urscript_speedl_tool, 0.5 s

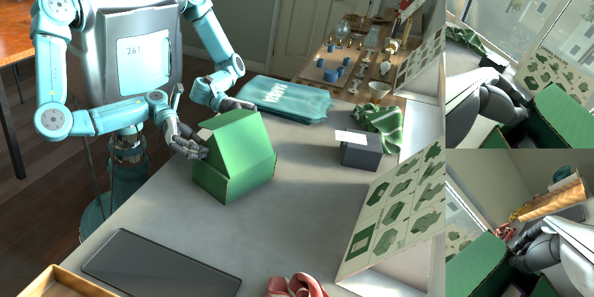R -3 564 840, 91 25 -32, -33 -1 -95, 2, tips 15 39 125, 22 56 126, 4 55 126. L 129 564 965, 26 24 -93, -96 0 -27, 1, tips 15 -38 124, 21 -55 127, 5 -54 125. Base. Camera 688, 4 55 83, 100 -8 0

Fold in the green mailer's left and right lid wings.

speedl(in_tool([0.001, 0.000, 0.000, 0.00, 0.00, 0.00]), a=5) # right
rq_move(220) # right
set_thumb([0.000, -0.024, 0.002]) # right
set_index([0.002, 0.021, 0.002]) # right
set_middle([-0.001, 0.020, 0.002]) # right
speedl(in_tool([-0.001, 0.001, 0.001, 0.00, 0.00, 0.00]), a=5) # left
rq_move(255) # left
set_thumb([0.000, 0.000, 0.000]) # left
set_index([0.000, 0.000, 0.000]) # left
set_middle([0.000, 0.000, 0.000]) # left
set_base([0.000, 0.000, 0.000])
